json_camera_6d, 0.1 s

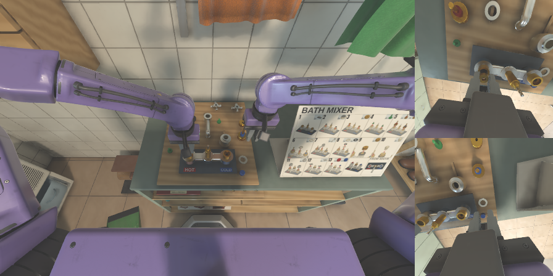R 162 -5 556, 0 54 84, 100 0 0, 18. L -72 40 574, 0 54 84, 100 0 0, 21. Base. Head 0 57. Camera 628, 0 -54 -84
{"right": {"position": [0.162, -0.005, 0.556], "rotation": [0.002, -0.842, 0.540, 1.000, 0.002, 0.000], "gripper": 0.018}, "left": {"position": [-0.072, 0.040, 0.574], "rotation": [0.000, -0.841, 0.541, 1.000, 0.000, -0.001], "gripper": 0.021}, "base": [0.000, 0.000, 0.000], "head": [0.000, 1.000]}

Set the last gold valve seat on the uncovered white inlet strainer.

{"right": {"position": [0.162, -0.006, 0.556], "rotation": [0.001, -0.842, 0.539, 1.000, 0.002, 0.000], "gripper": 0.018}, "left": {"position": [-0.072, 0.042, 0.574], "rotation": [-0.001, -0.840, 0.542, 1.000, -0.001, -0.001], "gripper": 0.009}, "base": [0.000, 0.000, 0.000], "head": [0.000, 1.000]}
